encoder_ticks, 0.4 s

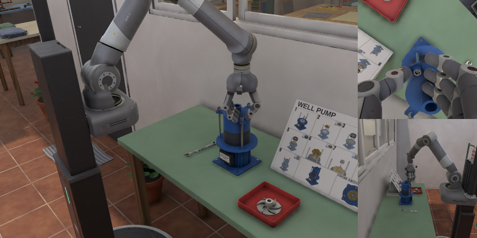R joints -2 34 -47 107 15 61 152, 485 -297 263, 0 0 -100, -66 75 0, 23, tips 0 -24 176, 30 21 178, 0 22 178, -30 21 178. Torso joints 840. Camera -330 -1245 891, 44 78 -45, 85 -53 -8
2023,2432,1511,3269,2215,2745,3782,23,0,-24,176,30,21,178,0,22,178,-30,21,178,840

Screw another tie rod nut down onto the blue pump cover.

2057,2383,1561,3255,2134,2767,3567,22,0,-24,176,30,21,178,0,22,178,-30,21,178,840
